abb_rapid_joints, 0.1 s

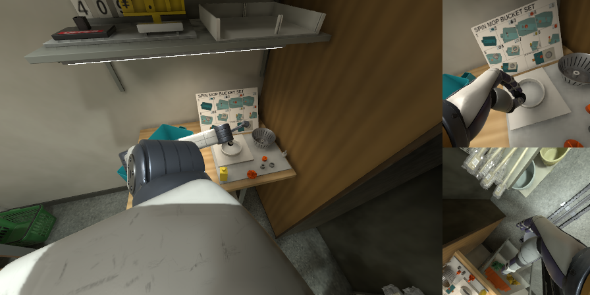R joints -33 22 41 132 -112 92 -89, 304 -328 214, 33 86 -40, 19 -47 -86, 96, tips 15 -12 123, 21 106 124, 4 106 125, -13 107 122, -28 104 102. L joints -29 46 19 120 10 -78 98, 388 532 171, 34 -3 -94, -17 -99 -3, 7, tips 15 -36 124, 24 -58 125, 6 -57 125, -10 -42 56, -22 -41 51. Torso joints 865. Base. Head 62 49. Camera 86 69 754, 31 58 -76, 88 -47 0
T_ROB_R: MoveAbsJ [-33.3,21.7,40.6,131.7,-112.5,92.0,-89.1], vmax, fine, tool0;
T_ROB_R: g_MoveTo 96.0;
T_ROB_R: Set_thumb [15.0,-11.9,123.1];
T_ROB_R: Set_index [21.1,105.6,124.2];
T_ROB_R: Set_middle [4.0,106.2,125.3];
T_ROB_R: Set_ring [-12.5,106.7,121.6];
T_ROB_R: Set_little [-28.1,104.4,102.2];
T_ROB_L: MoveAbsJ [-29.1,45.7,19.3,119.7,9.7,-77.6,98.4], vmax, fine, tool0;
T_ROB_L: g_MoveTo 6.8;
T_ROB_L: Set_thumb [15.3,-35.9,124.1];
T_ROB_L: Set_index [23.6,-58.2,125.0];
T_ROB_L: Set_middle [5.8,-57.2,125.1];
T_ROB_L: Set_ring [-10.0,-42.0,56.3];
T_ROB_L: Set_little [-21.6,-41.4,51.3];
Set_torso [865.2];
Set_base [0.0,0.0,0.0];
Set_head [62.0,49.1];

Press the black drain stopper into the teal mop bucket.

T_ROB_R: MoveAbsJ [-33.3,21.7,40.5,131.7,-112.6,91.9,-89.2], vmax, fine, tool0;
T_ROB_L: MoveAbsJ [-40.2,44.5,31.6,121.0,14.4,-73.3,94.6], vmax, fine, tool0;
T_ROB_L: g_MoveTo 0.0;
T_ROB_L: Set_thumb [16.3,-48.7,120.1];
T_ROB_L: Set_index [22.6,-51.9,122.9];
T_ROB_L: Set_middle [5.6,-50.4,122.2];
T_ROB_L: Set_ring [-10.0,-42.5,55.8];
T_ROB_L: Set_little [-21.0,-40.6,51.9];
Set_torso [866.2];
Set_head [61.9,49.1];
